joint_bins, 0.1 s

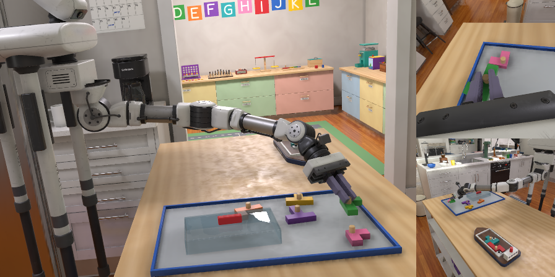R joints -6 84 91 52 68 36 33, 953 -392 79, 35 -73 -58, -90 -43 0, 13. Torso joints 620. Base. Camera 639 -1359 525, -2 97 -26, 100 0 -9

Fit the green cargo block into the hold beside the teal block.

121 135 137 141 135 121 108 0 128 128 128 128
